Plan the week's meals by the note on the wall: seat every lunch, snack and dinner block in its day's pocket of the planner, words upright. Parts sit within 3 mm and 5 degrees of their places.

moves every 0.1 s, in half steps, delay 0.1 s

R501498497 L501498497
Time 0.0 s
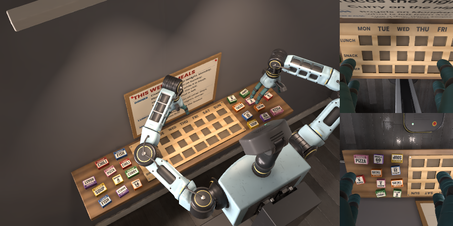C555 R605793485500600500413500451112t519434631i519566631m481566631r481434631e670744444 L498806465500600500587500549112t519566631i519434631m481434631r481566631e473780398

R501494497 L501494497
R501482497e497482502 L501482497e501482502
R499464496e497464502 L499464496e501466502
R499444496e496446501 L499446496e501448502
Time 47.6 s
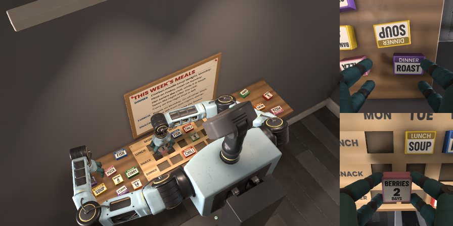C555 R480847441501600500587499550036t519475630i519527631m481527631r481474631e553790459 L398850406501600500411501454067t519542631i519458631m481458631r481542631e429779338

R487516492
L502506499
hold
hold
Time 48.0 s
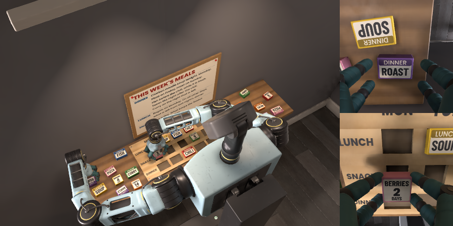C555 R477850439500600500587500550036t519475630i519527631m481527631r481474631e552791457 L395853405501600500411501454067t519542631i519458631m481458631r481542631e429780339

hold
hold
R504500499
R508500502 L507498503
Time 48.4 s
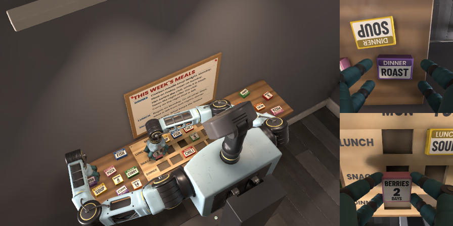C555 R477850439500600500587500550036t519475630i519527631m481527631r481474631e552791457 L395853405501600500411500454067t519542631i519458631m481458631r481542631e429780339

L508496502
hold
hold
hold
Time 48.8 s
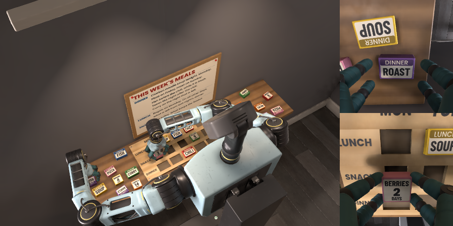C555 R478850439500600500587500550036t519475630i519527631m481527631r481474631e553791458 L396853406501600500411500454067t519542631i519458631m481458631r481542631e429780339

R501512502499500498500 L503506498501500502500
R499524503 L502514496
R499530503499498498500 L502520496
R500528500 L503522498
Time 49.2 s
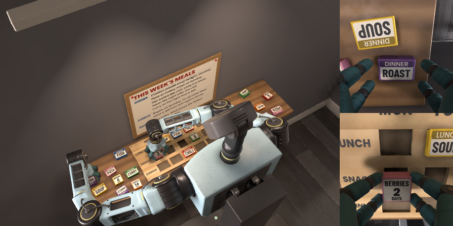C555 R477853440501600499587500550036t519475630i519527631m481527631r481474631e552792457 L396855405500600500411500454067t519542631i519458631m481458631r481542631e430781339

R502522499 L502522499
R503516498 L503520501
hold
R503504501
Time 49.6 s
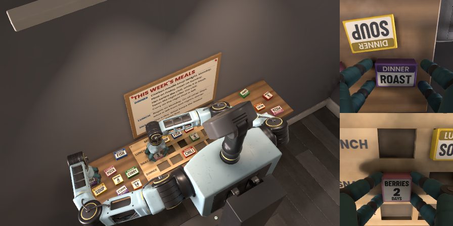C555 R477857440501600499586499551036t519475630i519527631m481527631r481474631e552793456 L396859406500600500411500454067t519542631i519458631m481458631r481542631e430782340

R503500501 L503500498
hold
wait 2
Rt500507499i500487497m500487497r500512497 Lt500494500i500505500m500505500r500495500
Rt500499500i500499500m500499500r500499500
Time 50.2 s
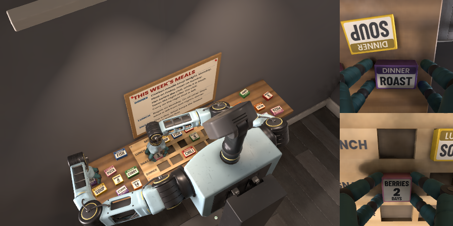C555 R477857440501600499586499551036t519475630i519527631m481527631r481474631e552793456 L396859405500600500411500454067t519542631i519458631m481458631r481542631e430782340

Rt500498500i500502500m500502500r500498500 Lt500494500i500505500m500505500r500495500
Rt500496500i500504500m500504500r500496500 Lt500495500i500505500m500505500r500495500
Lt500500501i500501500m500505500r500495500
Lt500499500i500501500m500501500r500499500
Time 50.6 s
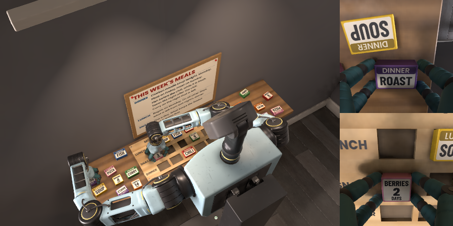C555 R477857440501600499586499551043t519471631i519530631m481530631r481471631e552793456 L396859405500600500411500454057t519536631i519463631m481463631r481537631e430782340

Lt500493499i500511499m500510499r500490499
Lt500485498i500521497m500520497r500480497
Lt500482496i500527494m500527494r500473494
hold
R504488499 L503488501r500475494
R504470499 L503470501t500484497i500527494
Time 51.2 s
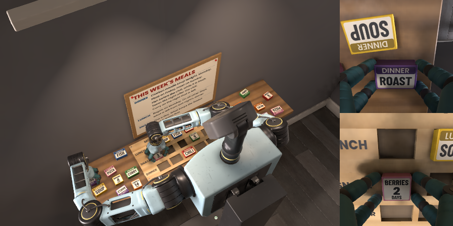C555 R477857440501600499586500551045t519470631i519531631m481531631r481469631e552793456 L396859405500600500411500454054t519534631i519464631m481464631r481534631e430782340

R511452502500504500500 L512446504500506500500
R524440508500510500500t500499500 L530428509500516500500
R554442519500520500500r500499500 L562426521500536500500
R588452531500530500500m500501500 L600438535500558500500
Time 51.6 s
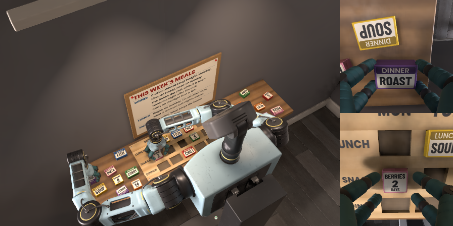C555 R479849440501600499588500548046t519469631i519531631m481531631r481469631e555790460 L398851406500600500409500459054t519534631i519464631m481464631r481534631e429778337

R614468542500540500500 L632458547500576500500
R631484550499546498500e615518558 L651476553500588500500
R635494552499550498500e625520547 L660490557499592498500e497528538
R637500551499550496500 L662498556499594498500e498534552
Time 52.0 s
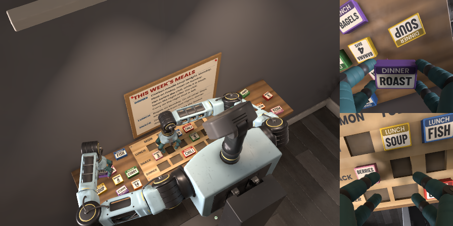C555 R497844447499600499596501527046t519469631i519531631m481531631r481469631e574793471 L419844414499600500400499500054t519534631i519464631m481464631r481534631e429779339

R637500551501550497500 L660500557499594498500e503546565
R639502550499550496500 L660500557499596498500e506552578
R640500551501550497500 L660500557499596498500
R641502550501552497500 L661498558502594499500
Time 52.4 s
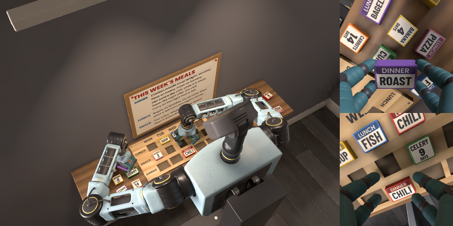C555 R519844456499600500600501499046t519469631i519531631m481531631r481469631e597793475 L445844424499600500415500552054t519534631i519464631m481464631r481534631e430787351

R641500550499552498500 L660498557502594499500
R639500550499550498500 L660498557501594497500
R639500550499550498500 L660498557499594498500
R639500550501550497500 L659498555500594500500
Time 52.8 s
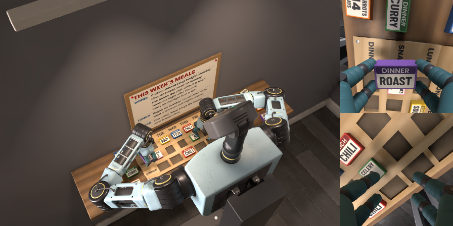C555 R542844464499600499595501470046t519469631i519531631m481531631r481469631e621789472 L472844433500600500454500589054t519534631i519464631m481464631r481534631e435796370

R639500550501550497500 L659498555500594500500
R636500549501550497500 L657498556502592499500
R636500549499550498500 L657498556501592497500
R636500549499550498500 L656500555501592497500
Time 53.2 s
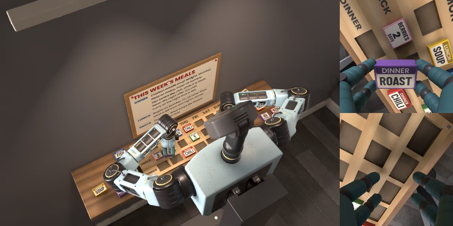C555 R564844473499600500583500444046t519469631i519531631m481531631r481469631e642778463 L498844443499600499507501600054t519534631i519464631m481464631r481534631e448799391

R634498550499550498500 L656500555501594497500
R635498547501550497500 L656500555502594499500
R629500546502550499500 L651502553502590499500
R623504543502546499500 L641506550502584496500
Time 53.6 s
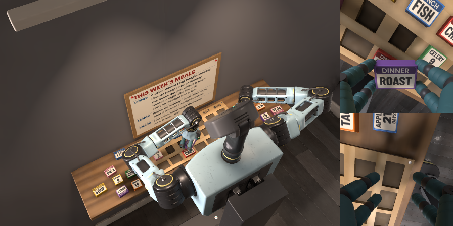C555 R587845482500600499563499423046t519469631i519531631m481532631r481469631e654764451 L524845453499600498558502582054t519534631i519464631m481464631r481534631e467796409

R604508537502538499500 L619510541502572496500
R575512527502528499500 L588514531502554496500
R546512515502518499500 L553514518503532498500
L524510508503516498500
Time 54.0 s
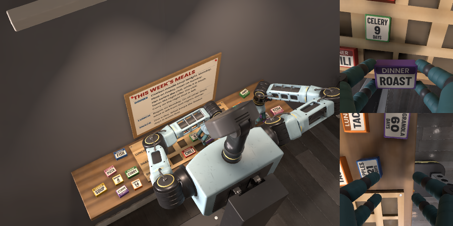C555 R603847488499600500545500411046t519469631i519531631m481532631r481469631e657757445 L544847460498600498585502553054t519534631i519464631m481464631r481534631e483792416

R507502500
hold
hold
hold
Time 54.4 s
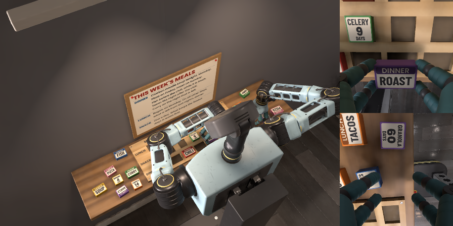C555 R605847489500600500543500410046t519469631i519531631m481532631r481469631e658757445 L545848460499600499587501549054t519534631i519464631m481464631r481534631e483792416

hold
R497498495 L498500497
L495500496
hold
R497498495
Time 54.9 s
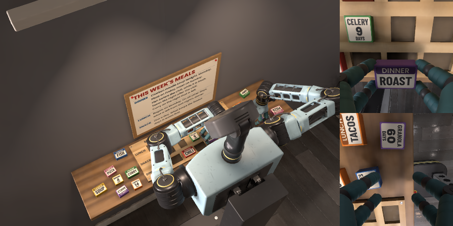C555 R605847488500600500543500410046t519469631i519531631m481532631r481469631e657757445 L545848460499600500587501549054t519534631i519464631m481464631r481534631e483792416

hold
L499498496
hold
hold
B500494500
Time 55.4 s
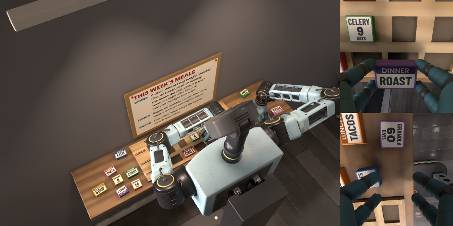C555 R605847488500600500543500410046t519469631i519531631m481532631r481469631e657757445 L545848460499600500587501549054t519534631i519464631m481464631r481534631e483792416

B500484500
B500472501
B500462501
B500454500
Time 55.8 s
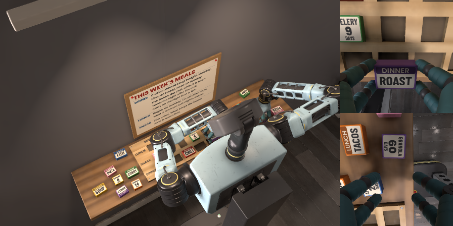C555 R613847493500600500543500410046t519469631i519531631m481532631r481469631e666757450 L553848465500600500587500549054t519534631i519464631m481464631r481534631e492792421

B500451500
B500452501
B500456501
B500463501
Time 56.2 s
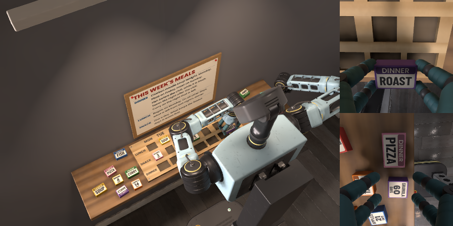C555 R632847504500600500543500410046t519469631i519531631m481532631r481469631e684757460 L572848476499600499587501549054t519534631i519464631m481464631r481534631e509793431

L494498494 B500474500
B500486500
hold
hold
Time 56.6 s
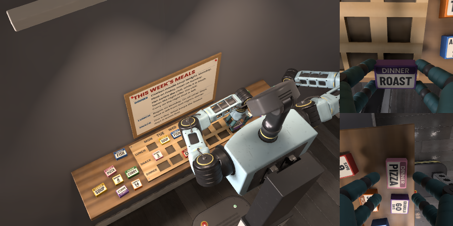C555 R638847507500600500544500410046t519469631i519531631m481532631r481469631e690757464 L578848479499600500587501549054t519534631i519464631m481464631r481534631e515793434

hold
hold
hold
R508512502 L507506503
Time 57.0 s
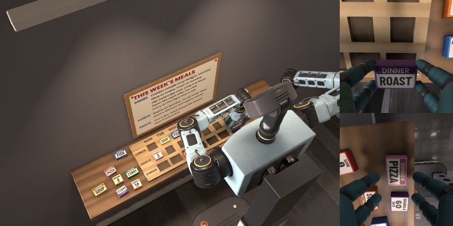C555 R637847507500600500544500410046t519469631i519531631m481532631r481469631e690757464 L578848479499600500587501549054t519534631i519464631m481464631r481534631e516792434

R508520502 L507510503
R508528502 L508514502
R509528503 L509514503
R508520502 L508510502
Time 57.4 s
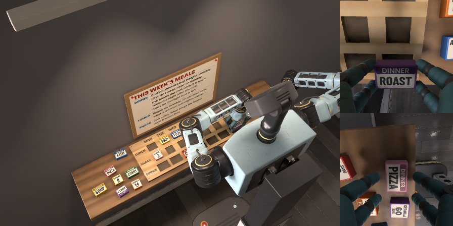C555 R639851508500600500544500410046t519469631i519531631m481532631r481469631e690758465 L579850480499600499587501549054t519534631i519464631m481464631r481534631e518793435

hold
hold
hold
hold
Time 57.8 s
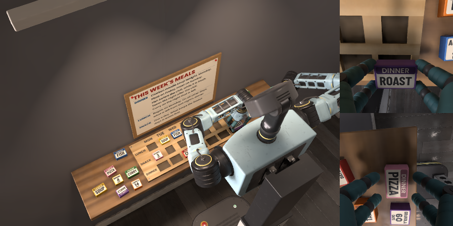C555 R639853508500600500544500410046t519469631i519531631m481532631r481469631e690759465 L580851480499600500587501549054t519534631i519464631m481464631r481534631e518793435

R499500498
L499502498
R497508495 L498512497499502498500
R494516494500502500500 L497522495
